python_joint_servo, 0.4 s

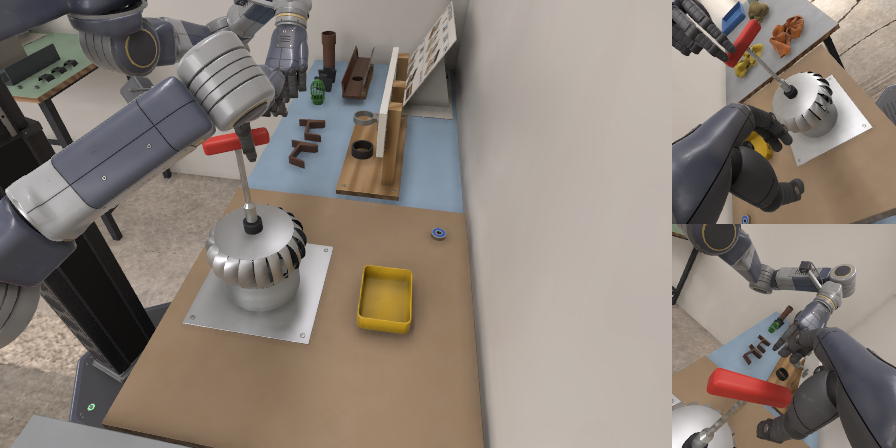R joints 3 87 -62 64 125 -82 -57, 411 143 357, -19 32 -93, -47 80 37, 80, tips 15 -1 125, 24 94 125, 6 94 125, -10 39 65, -22 39 59. L joints 89 75 -56 103 115 -104 -48, 335 338 290, 0 0 -100, -34 94 0, 42, tips 15 -18 124, 24 -75 126, 6 -75 125, -10 -40 66, -22 -39 60. Torso joints 550. Base. Camera 768 -279 665, -33 65 -69, 89 45 0
right.servo_j([0.061, 1.523, -1.085, 1.111, 2.188, -1.434, -0.989])
right.gripper.move(0.080)
right.move_thumb(0.015, -0.001, 0.125)
right.move_index(0.024, 0.094, 0.125)
right.move_middle(0.006, 0.094, 0.125)
right.move_ring(-0.010, 0.039, 0.065)
right.move_little(-0.022, 0.039, 0.059)
left.servo_j([1.546, 1.316, -0.976, 1.796, 2.008, -1.819, -0.846])
left.gripper.move(0.042)
left.move_thumb(0.015, -0.018, 0.124)
left.move_index(0.024, -0.075, 0.126)
left.move_middle(0.006, -0.075, 0.125)
left.move_ring(-0.010, -0.040, 0.066)
left.move_little(-0.022, -0.039, 0.060)
torso.move(0.550)
base.move(0.000, 0.000, 0.000)

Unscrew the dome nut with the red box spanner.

right.servo_j([0.053, 1.535, -1.133, 1.274, 2.074, -1.186, -0.741])
right.move_thumb(0.014, -0.001, 0.124)
right.move_index(0.023, 0.095, 0.125)
right.move_ring(-0.010, 0.040, 0.066)
right.move_little(-0.021, 0.039, 0.060)
left.servo_j([1.546, 1.315, -0.977, 1.798, 2.007, -1.818, -0.846])
left.move_index(0.024, -0.075, 0.125)
left.move_middle(0.007, -0.075, 0.125)
left.move_little(-0.021, -0.039, 0.059)
